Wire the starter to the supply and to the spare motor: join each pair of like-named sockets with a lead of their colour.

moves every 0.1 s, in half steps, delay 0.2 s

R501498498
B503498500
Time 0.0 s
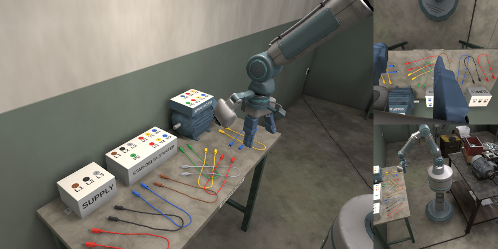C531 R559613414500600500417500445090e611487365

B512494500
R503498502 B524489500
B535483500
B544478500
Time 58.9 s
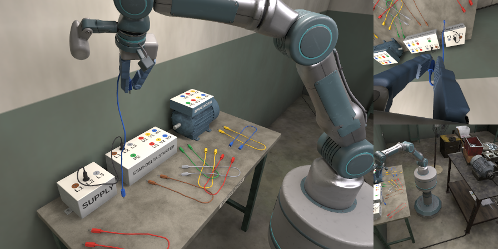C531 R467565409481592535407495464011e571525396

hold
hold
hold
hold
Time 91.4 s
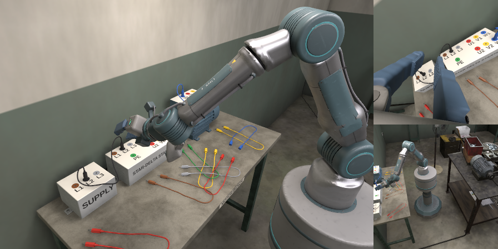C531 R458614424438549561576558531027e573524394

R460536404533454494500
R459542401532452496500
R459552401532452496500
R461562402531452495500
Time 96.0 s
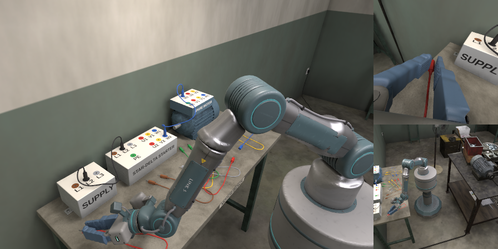C531 R435659372408535515524520595011e545557377

R504434508454534517500
R504440508456534518500
R506442509455534520500
R506444509455534520500
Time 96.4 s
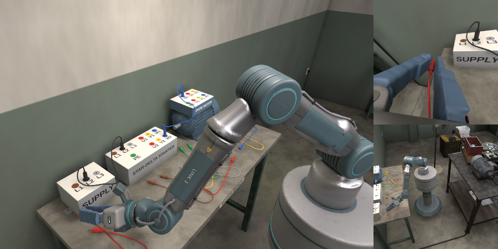C531 R436645374409531528542554573011e550550375

R506444509455532520500
R505448506455532520500
R505450506454532521500
R505450506455532522500
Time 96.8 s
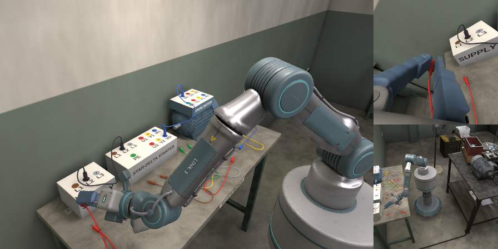C531 R436633376413530540546580539011e554545373

R507450507455532522500
R505450506455530522500
R505452506455530522500
R507454505455530522500
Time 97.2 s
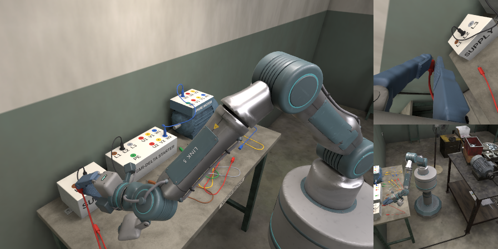C531 R437623377419532549536593498011e558542373

R505452503455530522500
R505454503454530521500
R505456503454530521500
R505454503455530522500
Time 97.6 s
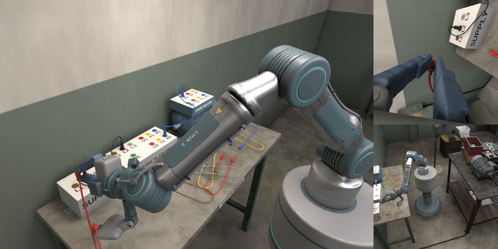C531 R438614378425536556515591461011e560539373

R505454503455532522500
R506454502455532522500
R506454502455530522500
R506454502455530522500
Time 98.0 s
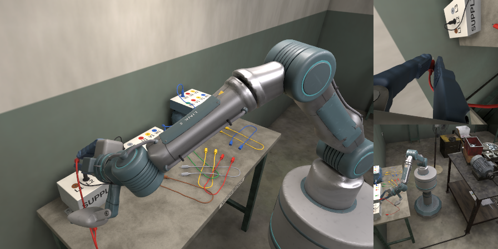C531 R438605379432544558488572432011e562536374

R506452502454530521500
R504452501454530521500
R504450501454530521500
R503450500454530521500
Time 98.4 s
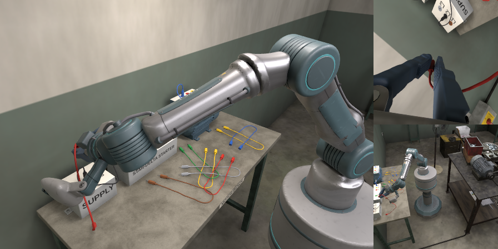C531 R439595380437553557461541418011e565534376

R503450500454530521500
R504448498452530520500
R506444499452530520500
R506440499453530518500
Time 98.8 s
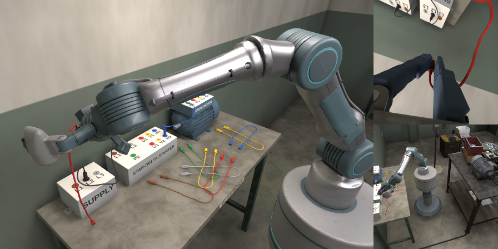C531 R439586380440562551438504422011e566532379

R504438498453528518500
R502434497452528520500
R502432497456526518500
R502434497465518515500
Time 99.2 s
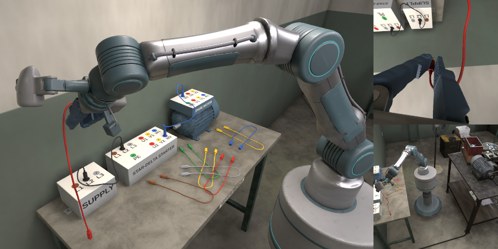C531 R439574379441569541424469442011e568529382

R502444497478510511500
R503460500
R504476501499502502500
hold
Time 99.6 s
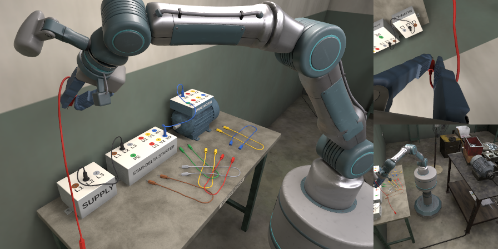C531 R439561379438572531422448464011e570527385

hold
hold
hold
hold
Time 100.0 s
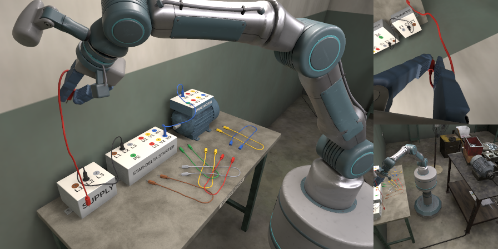C531 R439558379438572531422447466011e570527385

hold
hold
hold
hold
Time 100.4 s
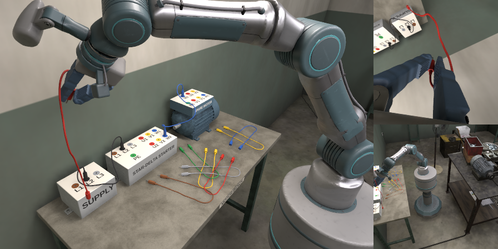C531 R439558379438572531422447465011e570527385

hold
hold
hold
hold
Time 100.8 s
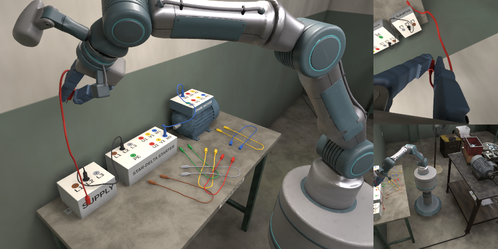C531 R439558379438572531422447465011e570527385

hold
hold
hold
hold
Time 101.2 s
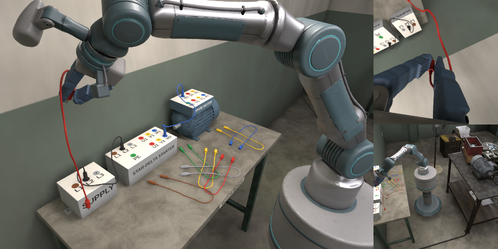C531 R439558379438572531422447465011e570527385

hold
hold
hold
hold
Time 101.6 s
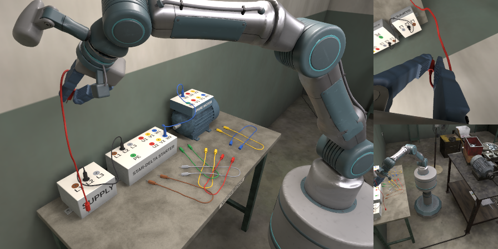C531 R439558379438572531422447465011e570527385

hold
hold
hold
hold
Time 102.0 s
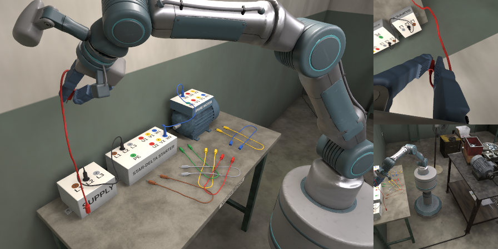C531 R439558379438572531422447465011e570527385

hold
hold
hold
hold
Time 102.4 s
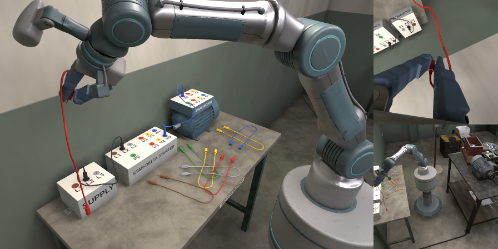C531 R439558379438572531422447465011e570527385

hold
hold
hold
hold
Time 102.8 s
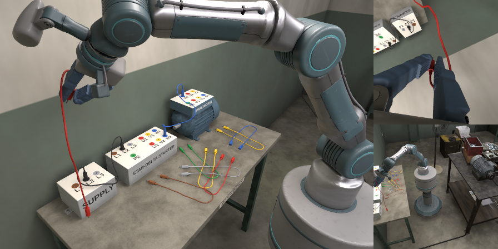C531 R439558379438572531422447465011e570527385

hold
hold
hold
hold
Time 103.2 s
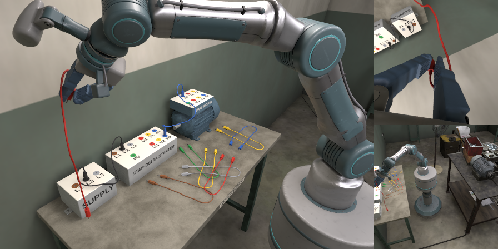C531 R439558379438572531422447465011e570527385

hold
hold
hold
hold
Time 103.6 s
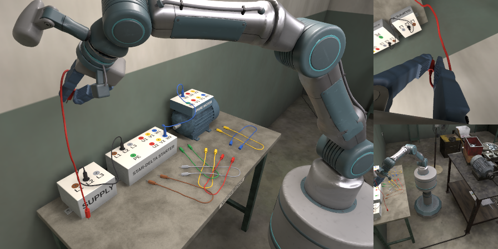C531 R439558379438572531422447465011e570527385

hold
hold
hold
R538506533501500496500
R574514569500500490500
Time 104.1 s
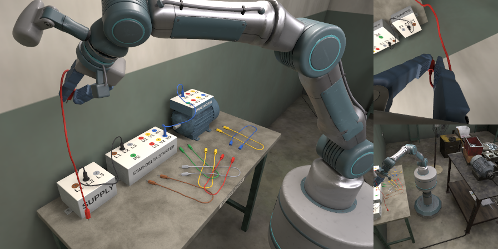C531 R439558379438572531422447465011e570527385

R594516585500500490500
R593518584501500488500
R586524579502502487500
R586522579502502487500
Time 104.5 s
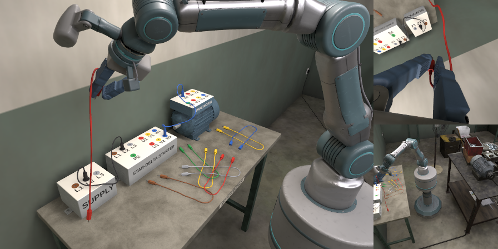C531 R454562393441575531420451465011e582518391

R589520582502500487500
R591518583502500487500
R588520583501502488500
R588520581501502488500
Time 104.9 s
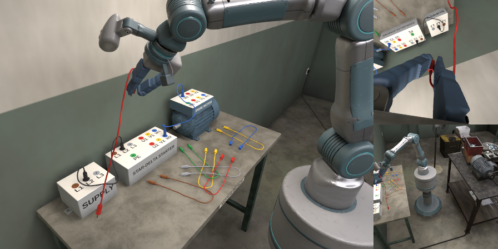C531 R472567410448579531416459464011e598511398

R588520581502502487500
R589518582502502487500
R588520583502500487500
R588520583501500488500
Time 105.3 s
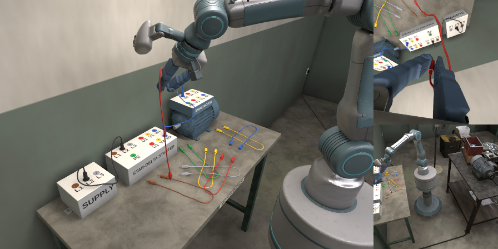C531 R491572427455583532413466465011e612507402

R588520583502502490500
R588518581504502488500
R588514581504502488500
R588510583502500487500
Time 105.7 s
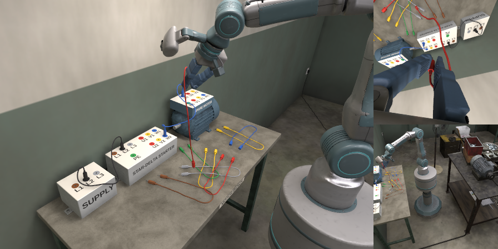C531 R509577445462586532410473464011e624506403

R588504583502500487500
R588498583504502488500
R588496583504502488500
R588502583504502488500
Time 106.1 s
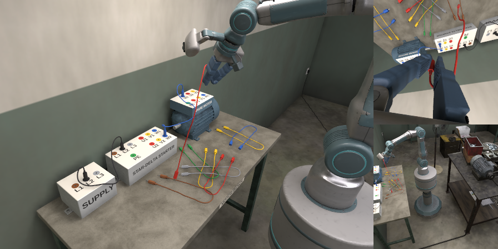C531 R528580462469589533409482464011e631506401

R588530583502502487500
R587554582502500487500
R576548573502500490500
R560530557503502492500
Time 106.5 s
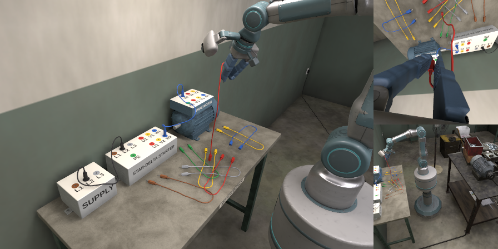C531 R547584480477591534407489464011e633506399

R527528517503502495500
R493540475502500497500
R466560444
R454576429
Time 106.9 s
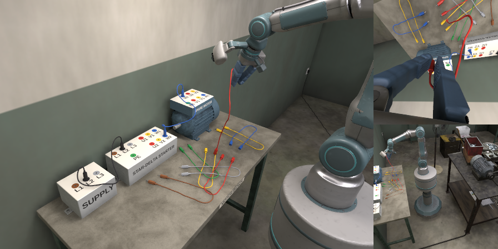C531 R556593488481592535407494465011e631506400

R449584426
R445582428
R439582431
R432580433
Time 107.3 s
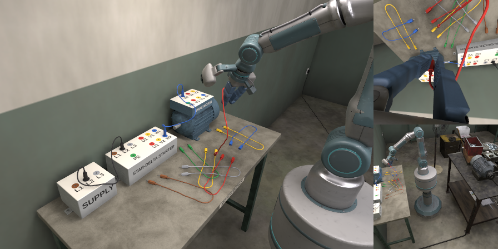C531 R546609474482592536407495464011e628506403

R425576440
R414568448
R403560461
R395550476
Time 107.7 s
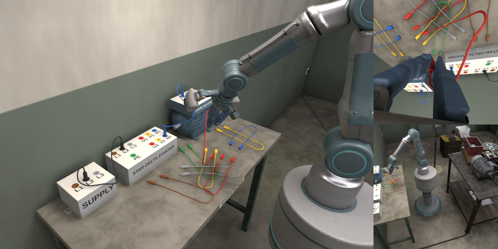C531 R531626461482592536407496464011e613507409

R388538493
R382524508
R381512524
R384504537
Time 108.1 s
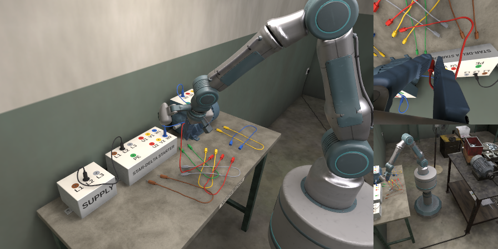C531 R508636457482592535407496464011e591514413

R389502547
R396508552
R419524543
R448538529
